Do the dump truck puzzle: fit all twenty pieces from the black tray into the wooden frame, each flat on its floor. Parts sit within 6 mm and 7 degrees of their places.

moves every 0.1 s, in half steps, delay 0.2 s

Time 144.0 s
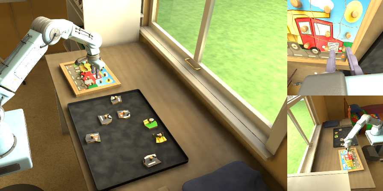C537 R447711574500600500574500432025e409620515

R573500416498502499500
R573500416
R572500420
R575502417
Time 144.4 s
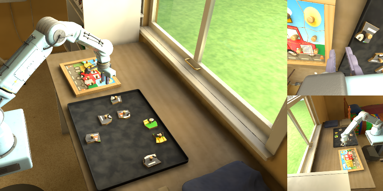C537 R463711556500600500573500432025e417616504

R573500418
R571500418
R573500418
R575500417
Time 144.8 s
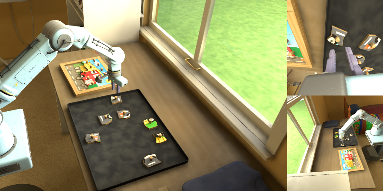C537 R481711535500600499573500432025e428615492

R573500418
R571500418
R573500418500502500500
R573500418
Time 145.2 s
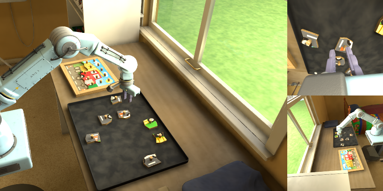C537 R496711519500600499573500432025e435616484

R573500418
R573500418
R573500418
R573500418
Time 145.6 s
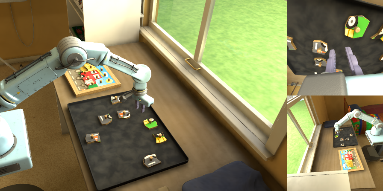C537 R512711501500600499572500431025e443621474

R573506418
R569512422501502498500
R559524433
R546532448
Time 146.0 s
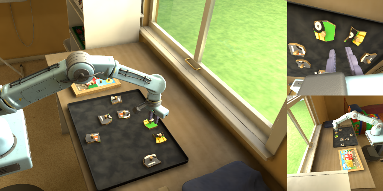C537 R527712483500600499572500431025e452631464

R526536471
R510530489
R503516499
hold
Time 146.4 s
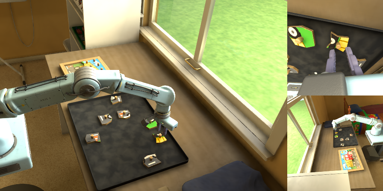C537 R535718473500600500572500431025e458643459

R499500502
hold
hold
hold
R499506502
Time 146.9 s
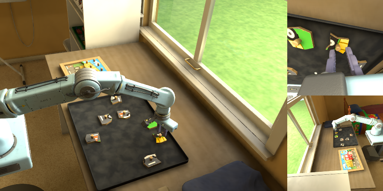C537 R536720473500600500572499431025e458645459

R499512502501498503500
R499520502
R500524500500500500500
R501520498
R503514497
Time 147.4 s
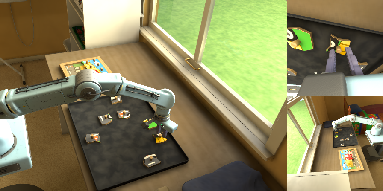C537 R535722474499600500573501431025e459647459

hold
R500502500
hold
hold
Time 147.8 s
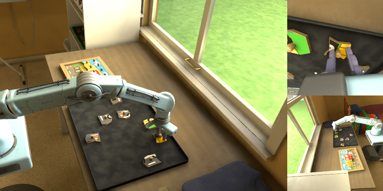C537 R536726473500600500572500431025e460649459

R500500500500500500485
hold
hold
hold
hold
